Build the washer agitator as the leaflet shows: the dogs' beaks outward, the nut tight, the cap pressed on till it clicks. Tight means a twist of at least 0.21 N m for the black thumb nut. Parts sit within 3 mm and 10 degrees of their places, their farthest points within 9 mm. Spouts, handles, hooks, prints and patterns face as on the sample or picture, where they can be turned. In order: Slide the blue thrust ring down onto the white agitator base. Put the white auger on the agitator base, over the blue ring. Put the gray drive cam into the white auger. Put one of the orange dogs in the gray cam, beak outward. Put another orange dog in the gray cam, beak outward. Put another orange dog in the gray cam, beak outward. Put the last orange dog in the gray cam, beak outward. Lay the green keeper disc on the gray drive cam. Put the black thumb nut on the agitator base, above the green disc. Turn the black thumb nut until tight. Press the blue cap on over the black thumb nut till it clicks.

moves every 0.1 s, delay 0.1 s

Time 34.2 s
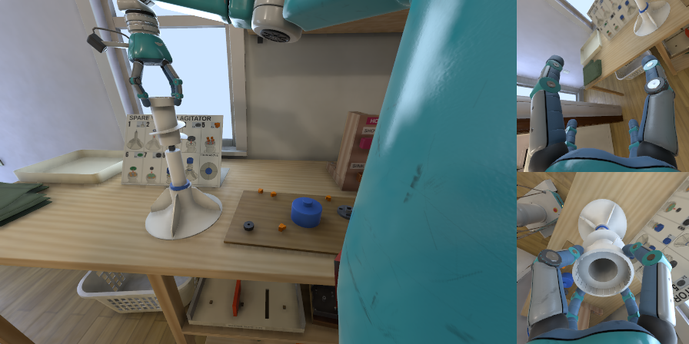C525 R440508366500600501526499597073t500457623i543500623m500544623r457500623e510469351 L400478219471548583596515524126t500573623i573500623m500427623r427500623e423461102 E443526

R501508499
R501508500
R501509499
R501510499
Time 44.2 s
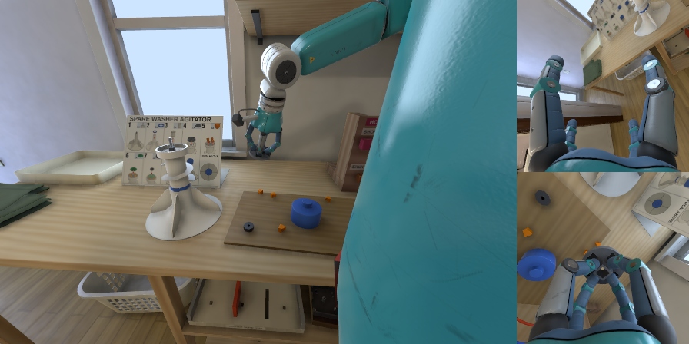C525 R496538372482592534521470593019t500484623i518500623m500517623r483500623e572467355 L400479219471548583596515524126t500573623i573500623m500427623r427500623e423462102 E443526

R451476500496495497500
R450477499494496496500
R449478497493496495500
R448480496492496495500
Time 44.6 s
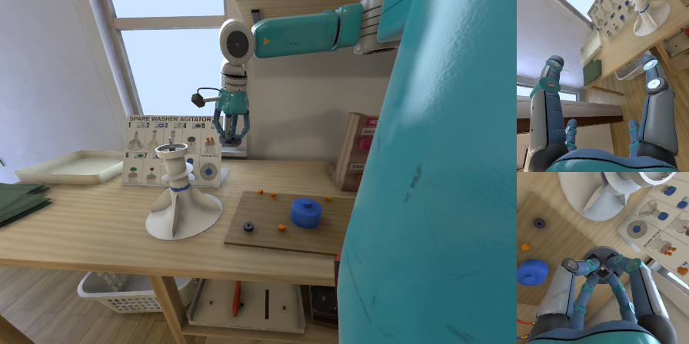C525 R474528372485595526513475596019t500484623i518500623m500517623r483500623e551474360 L400479219471548583596515524126t500573623i573500623m500427623r427500623e423461102 E443526

R448482494491496494500
R449484492490495493500
R451488489489495493500
R455493488489496493500
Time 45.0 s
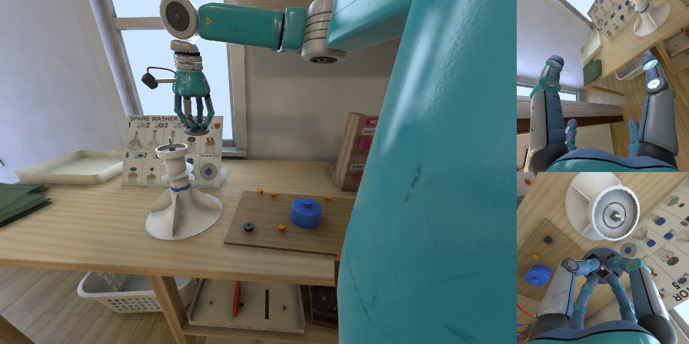C525 R452521369494599512504489599019t500484623i518500623m500517623r483500623e524476357 L400479219471548583596515524126t500573623i573500623m500427623r427500623e423461102 E443526

R468502491492497495500
R484509495496499497500
R496507498499500499500
R500502500
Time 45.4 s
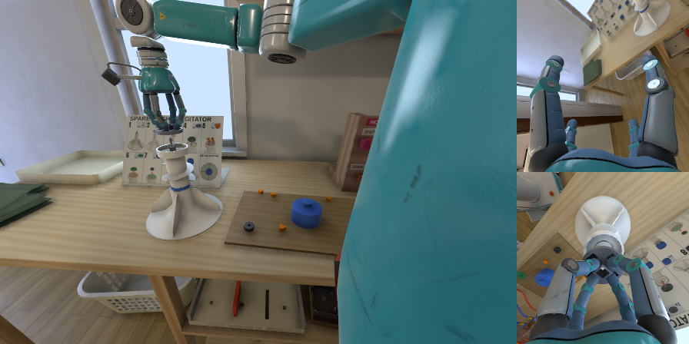C525 R440523365501600501500499600019t500484623i518500623m500517623r483500623e511477352 L400479219471548583596515524126t500573623i573500623m500427623r427500623e424461102 E443526

hold
hold
R500499500500498501500
R500501500500496501500
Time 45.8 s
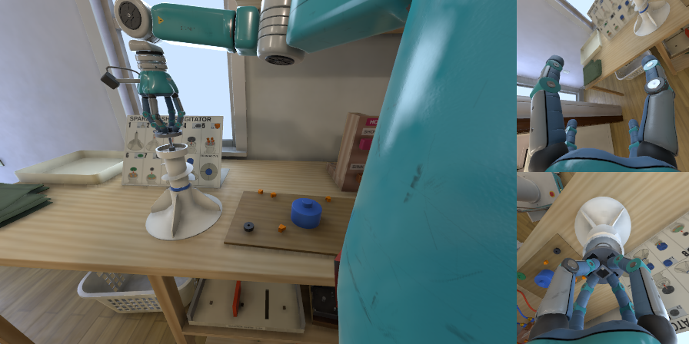C525 R440523365500600502500498600019t500484623i518500623m500517623r483500623e511477353 L400479219471548583596515524126t500573623i573500623m500427623r427500623e424461102 E443526

R500504500
R500507500
R500510500
R501512500
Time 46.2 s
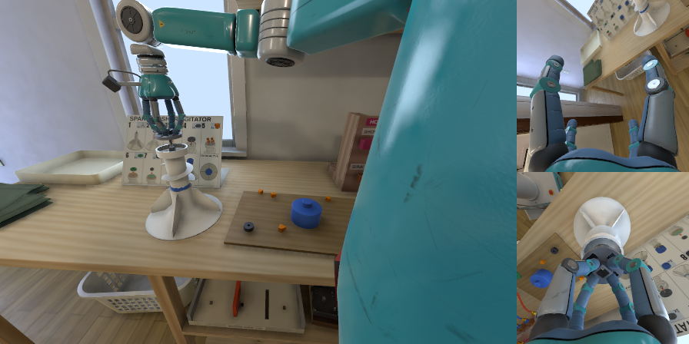C525 R440526366499600502497498600019t500484623i518500623m500517623r483500623e511479352 L400479219471548583596515524126t500573623i573500623m500427623r427500623e423461102 E443526

R501514499
R501514499
R501513499
R501511500
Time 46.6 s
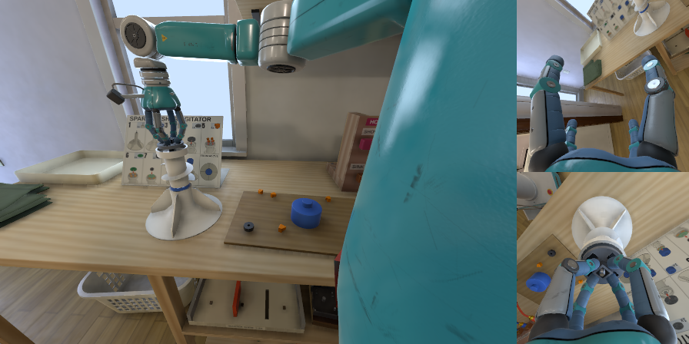C525 R440532365499600501497499600019t500484623i518500623m500517623r483500623e512482352 L400479219471548583596515524126t500573623i573500623m500427623r427500623e423461102 E443526

R501506500
hold
hold
Rt500511494i482500490m500483490r518500490
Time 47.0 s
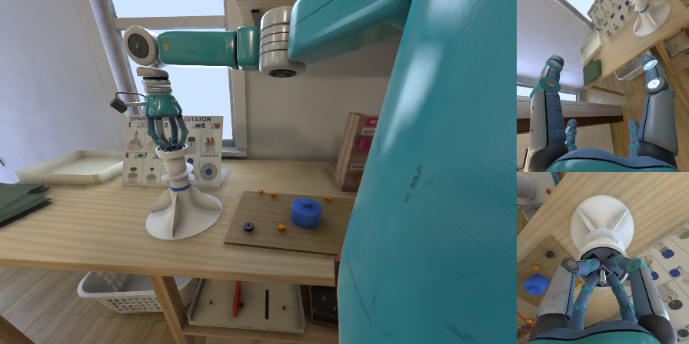C525 R440535365499600501497499600020t500484622i518500623m500517623r483500623e512483352 L400479219471548583596515524126t500573623i573500623m500427623r427500623e423461102 E443526

Rt500504497i491500495m500491495r509500495
Rt500497500i501500499m500501499r499500499
Rt500494501i504500500m500505500r496500500
Rt500493502i505500501m500506501r495500501
Rt500494501i504500501m500505501
R500493499t500497500m500502500
R500485500t500500499r499500500
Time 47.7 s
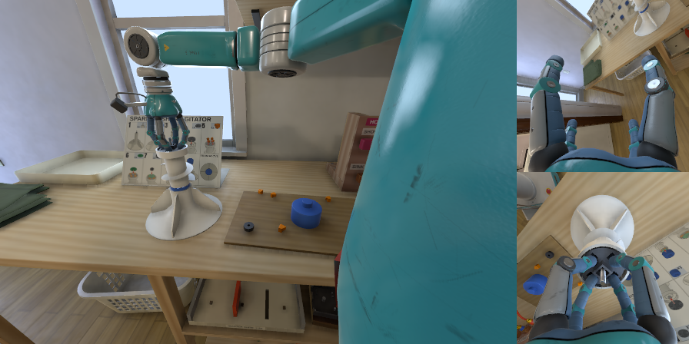C525 R440535365499600501497499600032t500477623i522500623m500522623r478500623e512483352 L400479219471548583596515524126t500573623i573500623m500427623r427500623e423461102 E443526

R506475503503499503500t500497500i504500500m500504500r496500500
R517467508508499507500
R530473514511499510500
R542491518512498511500i502500500
